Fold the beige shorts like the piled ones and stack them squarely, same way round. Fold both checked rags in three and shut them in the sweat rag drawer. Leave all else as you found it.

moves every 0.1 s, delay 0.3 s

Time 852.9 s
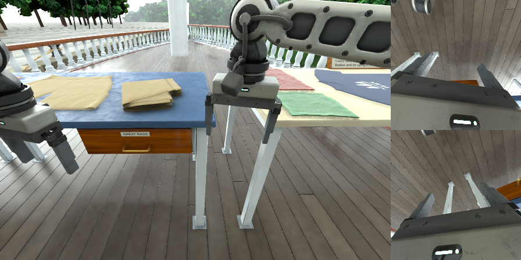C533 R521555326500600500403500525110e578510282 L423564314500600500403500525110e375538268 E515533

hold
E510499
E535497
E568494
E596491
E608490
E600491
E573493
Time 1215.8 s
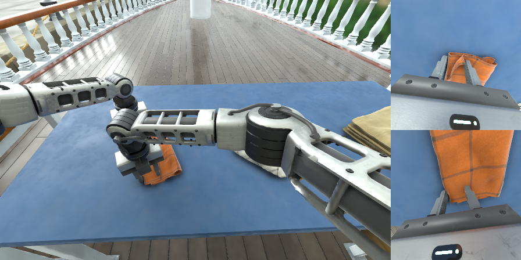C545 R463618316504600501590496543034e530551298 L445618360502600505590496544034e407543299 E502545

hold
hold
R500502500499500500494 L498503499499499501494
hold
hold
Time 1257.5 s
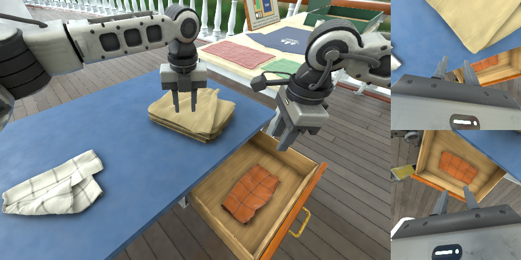C545 R549578317500600500508500600036e611531279 L491578348500600500600500509036e432525308 E502545

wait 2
B500500501
B500500503
B500500503
B500500503
B500500504
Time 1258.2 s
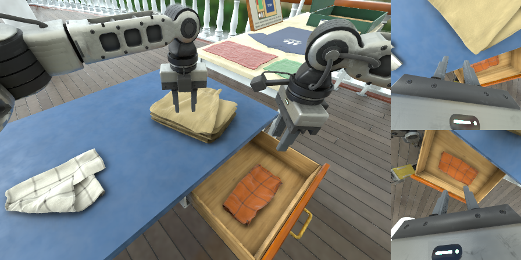C545 R549578317500600500508500600036e611531279 L491578348500600500600500509036e432525308 E502545

B500500505
B500500505
B500500505
B500500506
B500500506
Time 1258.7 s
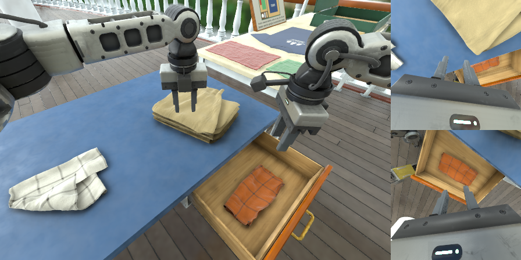C545 R549578317500600500508500600036e611531279 L491578348500600500600500509036e432525308 E502545

B500500506
B500500507
B500500508
B500500508
B500500508
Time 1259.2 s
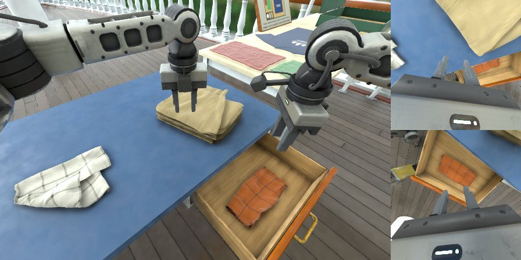C545 R549578317500600500508500600036e611531279 L491578348500600500600500509036e432525308 E502545

B500500508
B500500508
B500500509
B500500509
B500500509
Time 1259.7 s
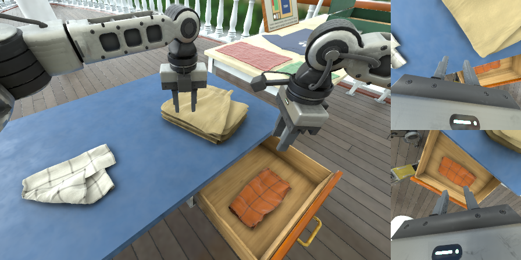C545 R549578317500600500508500600036e611531280 L491578348500600500600500509036e432525308 E502545

B500500509
B500500509
B500500508
B500500508
B500500509
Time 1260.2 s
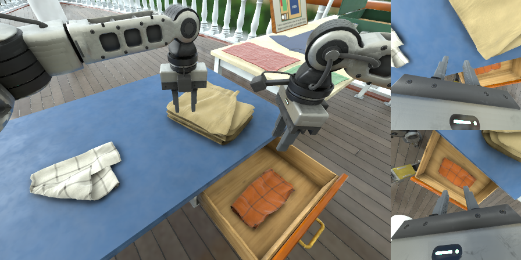C545 R549578317500600500508500600036e611531280 L491578348500600500600500509036e432525308 E502545

B500500509
B500500508
B500500507
B500500507
B500500508
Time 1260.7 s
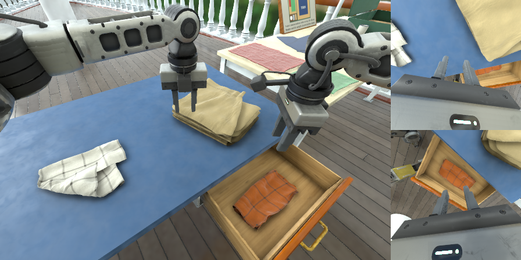C545 R549578317500600500508500600036e611531280 L491578348500600500600500509036e432525308 E502545

B500500507
B500500507
B500500506
B500500506
B500500505
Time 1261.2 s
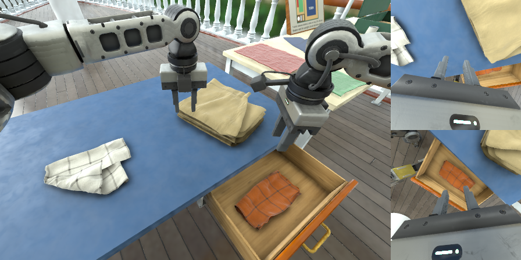C545 R549578317500600500508500600036e611531279 L491578348500600500600500509036e432525308 E502545

B500500505
B500500504
B500500504
B500500503
B500500502
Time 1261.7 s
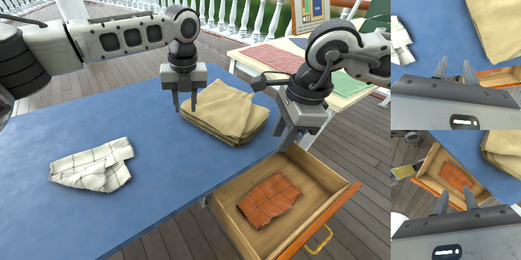C545 R549578317500600500508500600036e611531280 L491578348500600500600500509036e432525308 E502545

B500500502
hold
hold
B500500501
B500500502
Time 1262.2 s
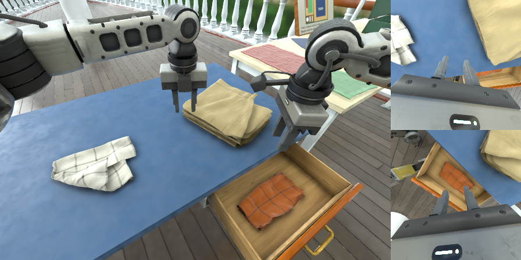C545 R549578317500600500508500600036e611531280 L491578348500600500600500510036e432525308 E502545

B500500504
B500500506
B500500509
B500500511
B500500513
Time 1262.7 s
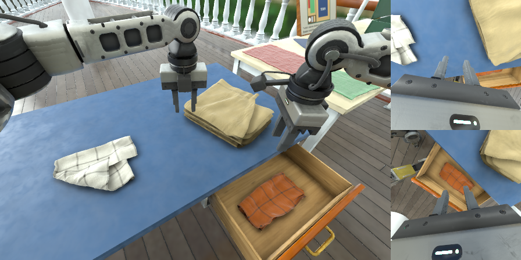C545 R549578317500600500508500600036e611531279 L491578348500600500600500510036e432525308 E502545

B500500514
B500500516
B500500516
B500500516
B500500516
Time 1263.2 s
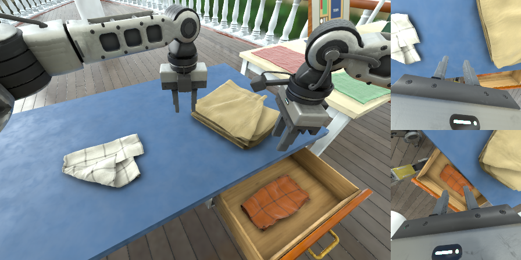C545 R549578317500600500508500600036e611531279 L491578348500600500600500509036e432525308 E502545

B500500516
B500500516
B500500514
B500500512
B500500510
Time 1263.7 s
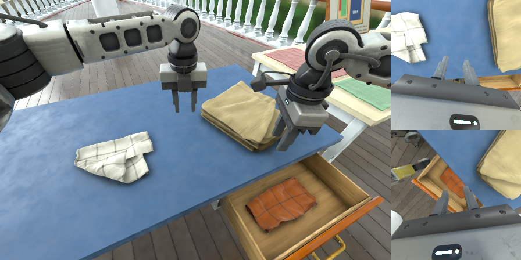C545 R549578317500600500508500600036e611531279 L491578348500600500600500509036e432525308 E502545

B500500509
B500500506
B500500503
L500500500
R500500500 B500500502
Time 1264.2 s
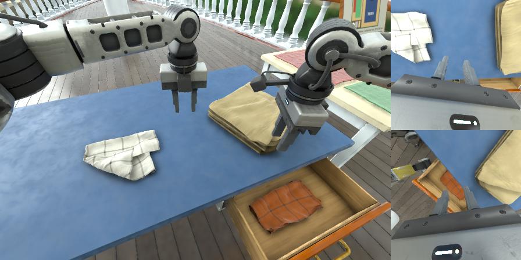C545 R549578317500600500508500600036e611531279 L491578348500600500600500509036e432525308 E502545

B500500504
B500500507
B500500509
B500500511
B500500513
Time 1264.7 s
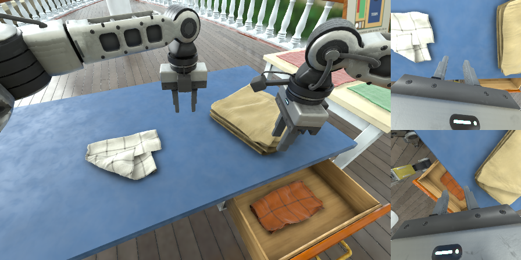C545 R549578317500600500508500600036e611531279 L491578348500600500600500509036e432525308 E502545

B500500515
B500500515
B500500516
B500500516
B500500516
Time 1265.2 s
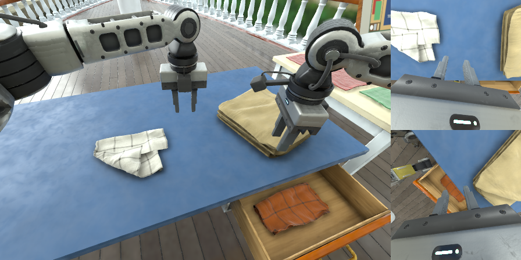C545 R549578317500600500508500600036e611531279 L491578348500600500600500509036e432525308 E502545

B500500516
B500500516
B500500514
B500500512
B501500510
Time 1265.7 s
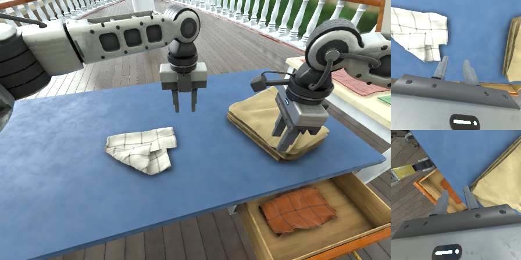C545 R549578317500600500508500600036e611531279 L491578348500600500600500509036e432525308 E502545

B501500508
B500500506
hold
B499500504
B500500514
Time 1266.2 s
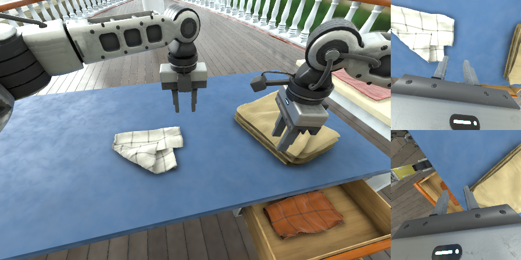C545 R549578316500600500508500600036e611531279 L491578348500600500600500509036e432525308 E502545

B500500531
L498500500 B500500548
R498500500 L498500500 B500500558
B500500561
R500500501 B500500557
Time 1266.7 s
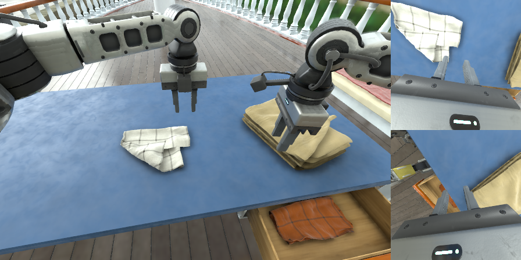C545 R549578316499600500508500600036e612531277 L491578348499600500600501509036e433525309 E502545

B500500548
B500500532
B500500514
R502500499 L502500500
hold
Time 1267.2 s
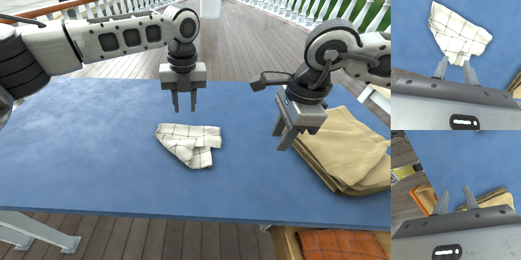C545 R549578317500600500508500600036e611531278 L491578348500600500600500509036e433525309 E502545

hold
hold
L505515503500504499500
L510529506500508499500
L511534506500509499500
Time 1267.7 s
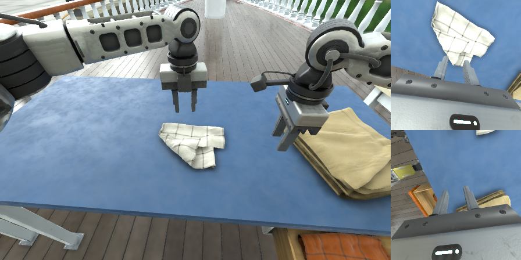C545 R549578317500600500508500600036e611531279 L491578348500600500600500510036e432525308 E502545

L509531506500509498500
L508528505500509498500
L507525505500509498500
L507523504500507498500
L505521503500505499500
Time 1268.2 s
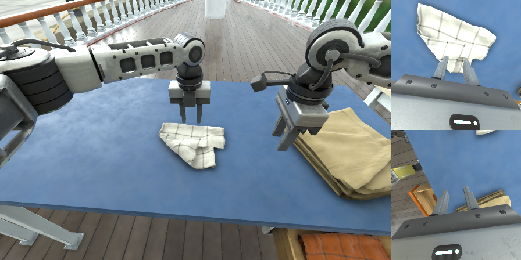C545 R549578317500600500508500600036e611531279 L496593351502600499600498495036e436533309 E502545

L505519502501505499500
L504517502501505499500e506507500
L503515502500504499500e506504500
L503513502500504499500
L502507501
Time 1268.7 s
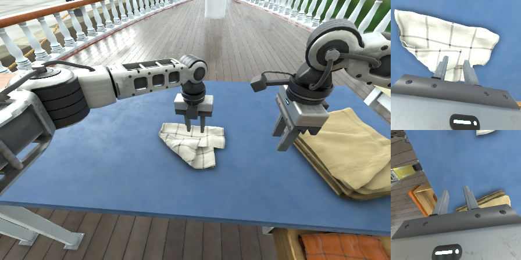C545 R549578316500600500508500600036e611531279 L499605352505600499598495483036e441540308 E502545

hold
hold
L499507499
L498514497
L498515497
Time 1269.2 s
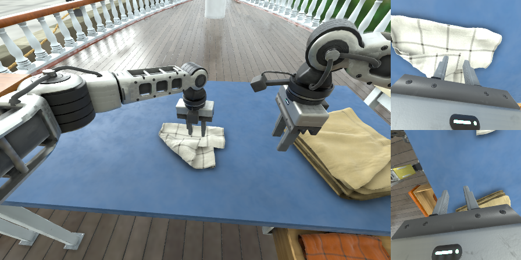C545 R549578316500600500508500600036e611531279 L500609353505600499597495478036e443542308 E502545

L499511498
L500508499
L500506500
L500504500
L500503500
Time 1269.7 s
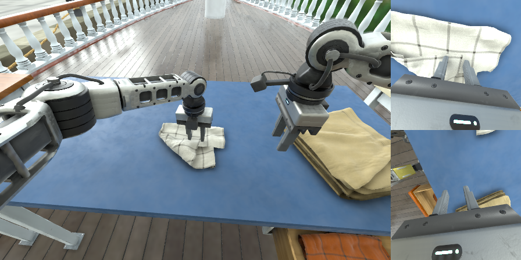C545 R549578317500600500508500600036e611531279 L500615352505600499597495478036e442545308 E502545

hold
L500501500
hold
hold
L500501500500500500494
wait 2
L501501500
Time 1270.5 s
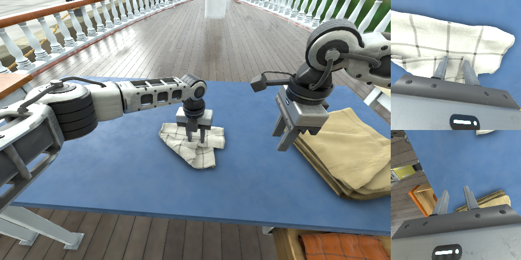C545 R549578317500600500508500600036e611531279 L500617352505600499597495478036e443546307 E502545

L501501500500500500495
hold
L500501500
hold
L500501500500500500495
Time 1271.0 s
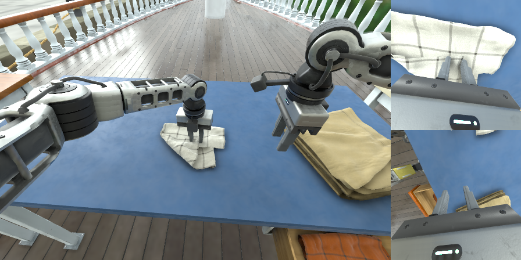C545 R549578317500600500508500600036e611531279 L500617352505600499597495478025e443546307 E502545

hold
hold
hold
L500501500500500500495
hold
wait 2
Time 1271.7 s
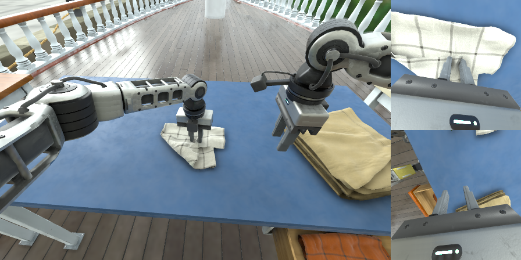C545 R549578317500600500508500600036e611531279 L500617352505600499598495478015e443546307 E502545

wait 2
L501501500499500499496
hold
L500501500500500500500
hold
L500501500500500500494
L500501500500500500494
hold
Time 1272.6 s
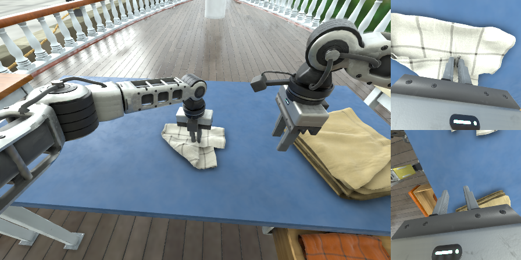C545 R549578317500600500508500600036e611531279 L500617352505600499597495478011e443546307 E502545

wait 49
L500500500
L500497500
L500494500
L499491500500499500500
L498486498499494500500
L496481497499488499500
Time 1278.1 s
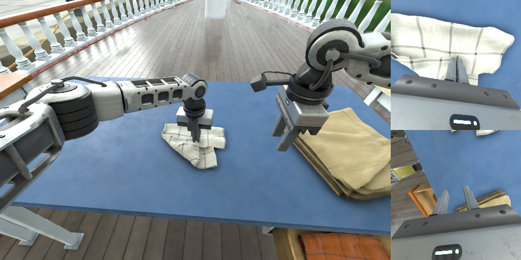C545 R549578316500600500508500600036e611531279 L500616352505600499597495478003e443546307 E502545

L492476495499485499500
L489473493499485499500
L489476491499485500500e480486499
L489481491499485500500e481488498
L488487491498484499500e482490498
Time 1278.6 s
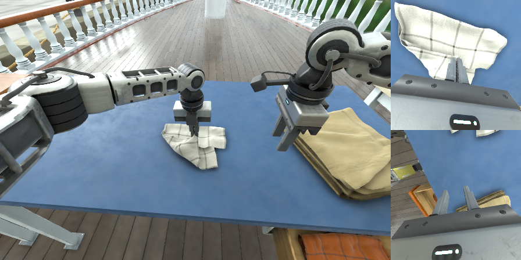C545 R549578317500600500508500600036e611531279 L498607351506600499600494494003e438542308 E502545

L487491490498482498500e480494497
L487493489498482499500e481498496
L487493488498482499500e481500495
L487495487498482498500e478498493
L486496486498482498500
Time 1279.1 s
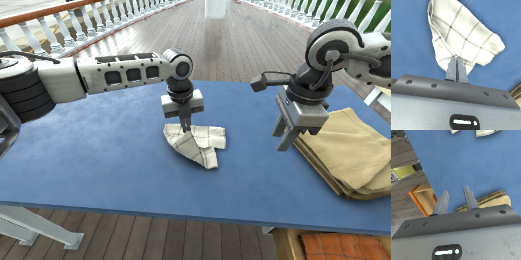C545 R549578316500600500508500600036e611531279 L491597345508600499597493524003e427536307 E502545

L485496486498482499500
L486497487498482499500
L487498487498482498500
L487499487497482498500
L488500488497483499500
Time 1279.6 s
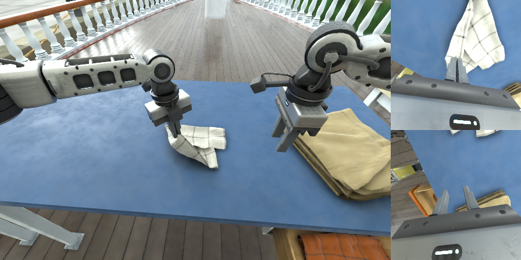C545 R549579317500600500508500600036e611531279 L483595338511599499582491556003e415536303 E502545

L488502489497483499500
L488505489497483498500
L489507488496483498500
L490509488496484499500e488501492
L490510489497484499500
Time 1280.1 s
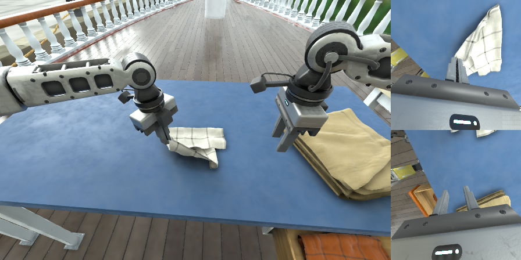C545 R549579316500600500508500600036e611531279 L476595331515599499558492581003e405537298 E502545

L489511490497483499500
L489513489497483498500
L490515489497483498500
L491515490497484499500
L495510494498491499500
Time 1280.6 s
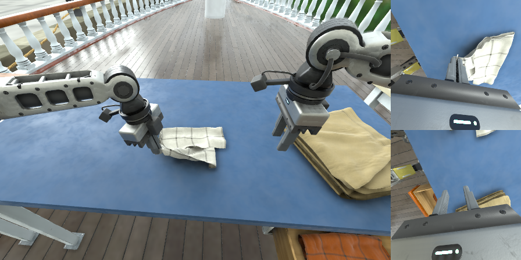C545 R549578317500600500508500600036e611531279 L470599325518598498529497596003e397538293 E502545

L498503498499497500500
L500500500
hold
hold
hold
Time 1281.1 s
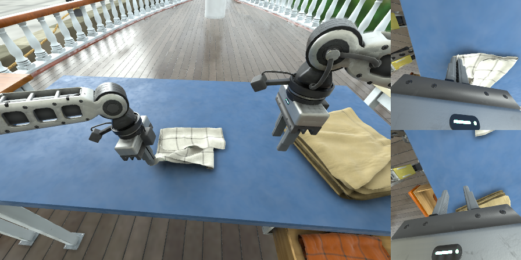C545 R549578317500600500508500600036e611531279 L467605321521598498508500600003e393541288 E502545

R488507502 L493499500
R475514504 L485498500
R471516505 L482498500
R473515504 L484498499
R475514504 L486498499500501499500
R476513504 L486499499
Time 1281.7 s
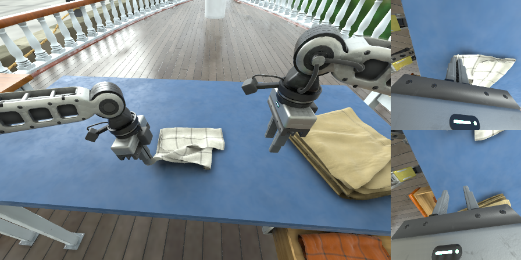C545 R544581317500600500508500600036e607532283 L464605321520598498508500600003e391540286 E502545

R477513503 L487500499500500500500
R477512503 L488501498
R478511504 L488501498
R479510503 L489501499
R481510503 L490501499
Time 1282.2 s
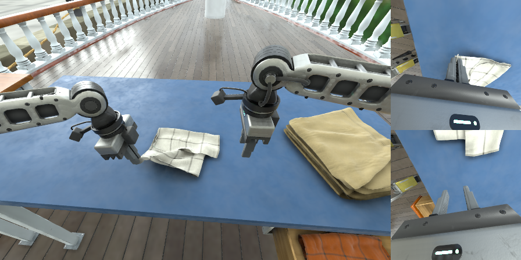C545 R530589319500600500508500600036e597536292 L456604321521598498509500600003e386540281 E502545

R482509503 L490502499
R482509503 L491502498
R484508502 L493502499
R491504501 L496501499
hold
